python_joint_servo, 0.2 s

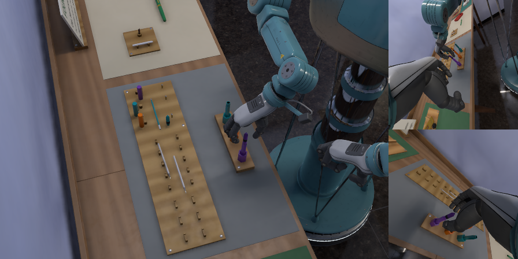R joints 18 12 -47 96 -17 -96 85, 416 -143 123, 0 -1 -100, 75 -66 0, 37, tips 15 21 125, 21 73 125, 4 73 125. L joints 79 37 -108 91 -69 37 126, 421 99 206, 0 0 -100, 0 100 0, 29, tips 16 -17 107, 16 -77 108, 6 -44 75. Torso joints 495. Base. Camera 1018 160 1097, -45 -35 -82, -62 79 0
right.servo_j([0.316, 0.216, -0.827, 1.669, -0.294, -1.678, 1.476])
right.gripper.move(0.037)
right.move_thumb(0.015, 0.021, 0.125)
right.move_index(0.021, 0.073, 0.125)
right.move_middle(0.004, 0.073, 0.125)
left.servo_j([1.376, 0.645, -1.882, 1.581, -1.208, 0.644, 2.205])
left.gripper.move(0.029)
left.move_thumb(0.016, -0.017, 0.107)
left.move_index(0.016, -0.077, 0.108)
left.move_middle(0.006, -0.044, 0.075)
torso.move(0.495)
base.move(0.000, 0.000, 0.000)

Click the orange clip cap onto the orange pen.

right.servo_j([0.318, 0.279, -0.839, 1.765, -0.240, -1.647, 1.370])
left.servo_j([1.377, 0.645, -1.883, 1.582, -1.209, 0.644, 2.207])
left.move_thumb(0.015, -0.016, 0.107)
left.move_middle(0.006, -0.044, 0.074)
